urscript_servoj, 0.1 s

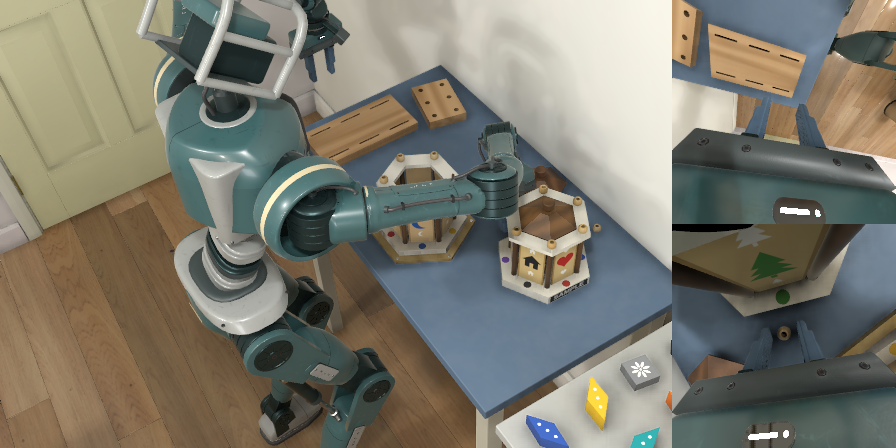R joints 85 25 -113 76 -98 79 -29, 514 -207 16, -3 -29 -96, -99 12 0, 36. L joints 116 65 -103 128 -76 92 -29, 342 248 243, 0 1 -100, -100 2 0, 36. Torso joints 405. Base. Camera -323 -1111 1413, 28 61 -74, 84 -53 -12
servoj([1.4768, 0.4414, -1.9731, 1.3222, -1.7039, 1.3759, -0.5066]) # right
rq_move(172) # right
servoj([2.0178, 1.1391, -1.8057, 2.2413, -1.3207, 1.6022, -0.5064]) # left
rq_move(172) # left
set_torso([0.405])
set_base([0.000, 0.000, 0.0000])

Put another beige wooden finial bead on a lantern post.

servoj([1.4769, 0.4405, -1.9727, 1.3216, -1.7036, 1.3765, -0.5065]) # right
rq_move(237) # right
